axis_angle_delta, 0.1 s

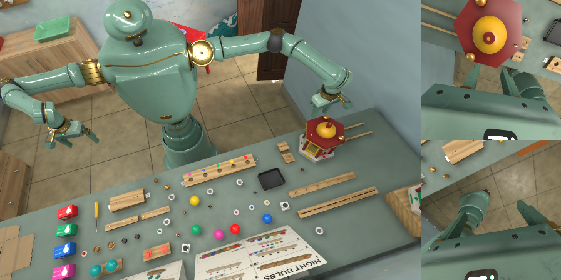R 337 -319 309, -1 0 -100, 0 -100 0, 110. L 323 712 232, 1 2 -100, 24 -97 -1, 44. Base. Camera 858 261 1042, -51 -4 -86, 11 99 -11

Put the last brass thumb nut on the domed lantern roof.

right position: 0.0 0.0 0.0; rotation: 1.00 -0.05 0.05 0.1
left position: 1.0 -5.5 -0.8; rotation: -0.32 -0.02 -0.95 1.6
base: 0.0 0.0 0.0
